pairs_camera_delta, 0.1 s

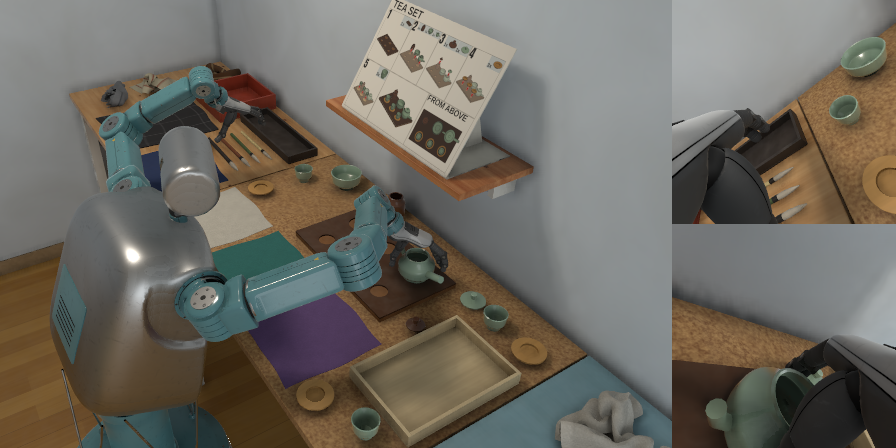R 209 104 1642, 9 81 58, 98 3 -19, 96, tips 15 -18 120, 21 109 123, 4 112 122. L -288 -270 1943, -1 81 59, -73 39 -56, 96, tips 14 36 107, 21 -130 107, 4 -130 109. Base. Camera 1098, 1 -81 -59

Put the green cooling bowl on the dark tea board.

R: position x=+0 y=-3 z=-2 thumb thumb_x=+0 thumb_y=+0 thumb_z=+0 index index_x=+0 index_y=+4 index_z=-2 middle middle_x=+0 middle_y=+0 middle_z=+0 | L: position x=+5 y=+1 z=+1 thumb thumb_x=+1 thumb_y=+0 thumb_z=-1 index index_x=+0 index_y=+1 index_z=+0 middle middle_x=+0 middle_y=+0 middle_z=+0 | base forward=+0 left=+0 turn_left=+0.0
